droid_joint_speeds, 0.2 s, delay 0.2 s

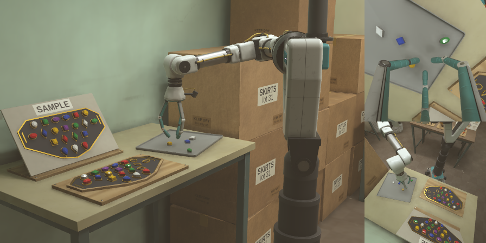R joints 80 82 -89 113 84 -80 -39, 461 -487 63, 1 1 -100, 33 94 1, 34, tips 0 -23 199, 20 12 200, -20 11 200. Torso joints 386. Base. Camera 156 1377 569, 14 -96 -23, -99 -15 0

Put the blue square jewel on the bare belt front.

[-0.15, 0.07, -0.06, -0.11, -0.08, 0.20, 0.07, 0.80, 0.000, 0.000, 0.000, 0.000, 0.000, 0.000, 0.000, 0.000, 0.000, 0.000, 0.000, 0.000, 0.00]
